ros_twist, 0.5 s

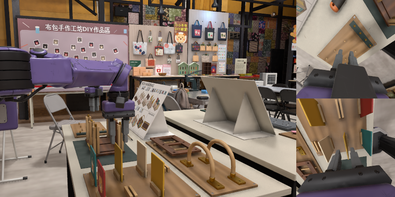R 413 -362 128, 1 1 -100, -99 11 0, 30. L 503 254 118, 0 0 -100, -88 -48 0, 22. Base. Camera 143 -1082 363, 46 88 -14, 89 -46 0

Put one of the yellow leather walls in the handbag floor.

right_twist: {linear: {x: -0.006, y: -0.003, z: -0.014}, angular: {x: 0.00, y: 0.00, z: -0.02}}
right_gripper: {position: 0.030}
left_twist: {linear: {x: 0.000, y: 0.000, z: 0.000}, angular: {x: 0.00, y: 0.00, z: 0.00}}
left_gripper: {position: 0.022}
cmd_vel: {linear: {x: 0.000, y: 0.000}, angular: {z: 0.000}}
